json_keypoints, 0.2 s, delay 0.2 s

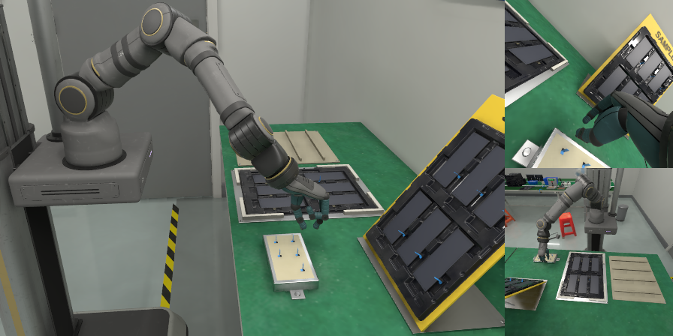R 532 -301 56, 5 -1 -100, 99 -13 5, 4, tips 13 27 105, 13 51 105, 5 37 62. Base. Camera 347 -988 497, 9 90 -42, 100 -10 1
{"arm": {"points": [525.5, -300.3, 175.9, 519.7, -299.5, 55.4, 544.0, -302.5, 56.7], "thumb": [12.8, 27.0, 104.6], "index": [13.5, 51.4, 105.2], "middle": [5.1, 36.7, 62.3]}, "base": [0.0, 0.0, 0.000]}

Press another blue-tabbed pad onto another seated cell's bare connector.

{"arm": {"points": [496.6, -384.8, 176.4, 490.9, -384.5, 55.9, 515.2, -387.6, 57.2], "thumb": [12.8, 27.1, 104.6], "index": [13.5, 52.5, 105.9], "middle": [5.1, 36.6, 61.5]}, "base": [-0.2, 0.1, 0.000]}
